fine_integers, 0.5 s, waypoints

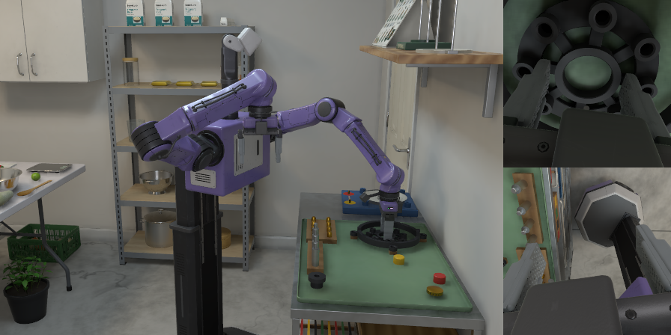R 346 -295 359, 0 0 -100, -81 -59 0, 94. L 605 150 29, 0 0 -100, 41 -91 0, 72. Base. Camera 1060 -1536 705, -50 83 -25, 86 51 0
34576,-29531,35867,-28012,14215,0,9400,60480,14965,2865,-30718,-6575,34,7199,0,0,0

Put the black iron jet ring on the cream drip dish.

34546,-29521,35876,-28012,14215,-5,9400,60441,14964,2442,-30722,-6578,16,3199,-1,0,-2
